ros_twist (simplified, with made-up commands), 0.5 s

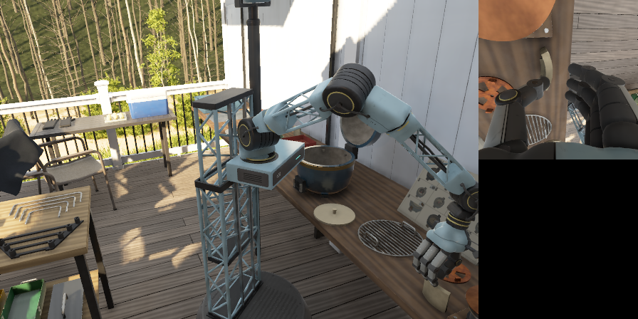R 750 -142 121, -17 -15 -97, -66 -72 23, 31, tips 0 -28 176, 30 26 178, 0 26 178, -30 26 178. Base. Camera 690 -1177 894, -49 78 -38, 86 51 -5

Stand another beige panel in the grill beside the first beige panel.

twist: {linear: {x: 0.001, y: -0.002, z: -0.008}, angular: {x: -0.03, y: 0.00, z: -0.05}}
gripper: {position: 0.031}
thumb: {thumb_x: 0.000, thumb_y: 0.000, thumb_z: 0.000}
index: {index_x: 0.000, index_y: 0.000, index_z: 0.000}
middle: {middle_x: 0.000, middle_y: 0.000, middle_z: 0.000}
ring: {ring_x: 0.000, ring_y: 0.000, ring_z: 0.000}
cmd_vel: {linear: {x: 0.000, y: 0.000}, angular: {z: 0.000}}
